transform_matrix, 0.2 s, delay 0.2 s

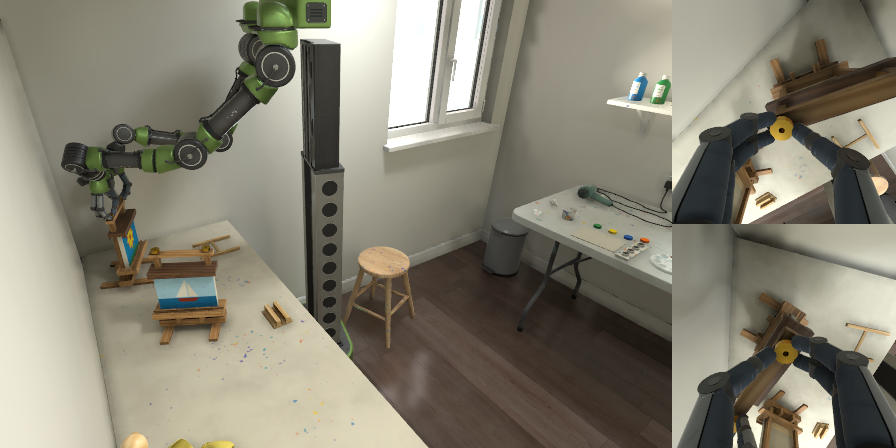R 662 -61 302, 0 0 -100, -83 -56 0, 16, tips 0 -17 145, 12 16 146, -12 16 146. L 668 86 301, 1 1 -100, -49 -87 -1, 16, tips 0 16 145, 12 -17 146, -12 -16 146. Base. Camera 284 1533 955, -26 -84 -47, -96 28 1
right matrix: 0.562 -0.827 -0.001 0.662 -0.827 -0.562 0.001 -0.061 -0.001 0.000 -1.000 0.302; gripper: 0.016; thumb: 0.000 -0.017 0.145; index: 0.012 0.016 0.146; middle: -0.012 0.016 0.146
left matrix: 0.871 -0.491 0.011 0.668 -0.491 -0.871 0.006 0.086 0.007 -0.010 -1.000 0.301; gripper: 0.016; thumb: 0.000 0.016 0.145; index: 0.012 -0.017 0.146; middle: -0.012 -0.016 0.146
base: 0.000 0.000 0.000

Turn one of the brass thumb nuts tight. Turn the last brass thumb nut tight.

right matrix: 0.471 -0.882 0.004 0.663 -0.882 -0.471 0.002 -0.061 0.000 -0.004 -1.000 0.302; gripper: 0.001; thumb: 0.000 -0.012 0.143; index: 0.012 0.013 0.145; middle: -0.012 0.011 0.144
left matrix: 0.809 -0.588 0.003 0.668 -0.588 -0.809 0.000 0.085 0.002 -0.001 -1.000 0.301; gripper: 0.001; thumb: 0.000 0.008 0.142; index: 0.012 -0.009 0.144; middle: -0.012 -0.009 0.144
